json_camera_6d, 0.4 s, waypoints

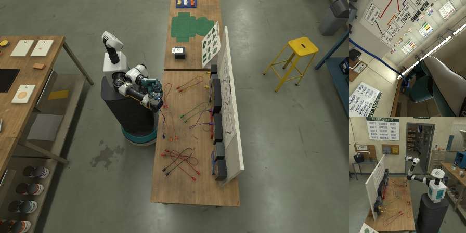R -92 -107 1038, 29 80 -53, 96 -28 10, 3, tips 16 34 124, 16 59 125, 7 45 63, -10 43 56, -22 42 50. Base. Camera 1562, -5 -47 -88
{"arm": {"position": [-0.092, -0.107, 1.038], "rotation": [0.072, 0.538, 0.840, 0.955, -0.279, 0.097], "gripper": 0.003, "thumb": [0.016, 0.034, 0.124], "index": [0.016, 0.059, 0.125], "middle": [0.007, 0.045, 0.063], "ring": [-0.010, 0.043, 0.056], "little": [-0.022, 0.042, 0.050]}, "base": [0.000, 0.000, 0.000]}

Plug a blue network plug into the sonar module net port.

{"arm": {"position": [-0.081, -0.106, 1.035], "rotation": [0.054, 0.524, 0.850, 0.942, -0.309, 0.130], "gripper": 0.000, "thumb": [0.021, 0.068, 0.108], "index": [0.023, 0.026, 0.107], "middle": [0.007, 0.044, 0.063], "ring": [-0.010, 0.043, 0.056], "little": [-0.022, 0.042, 0.050]}, "base": [0.000, 0.000, 0.000]}
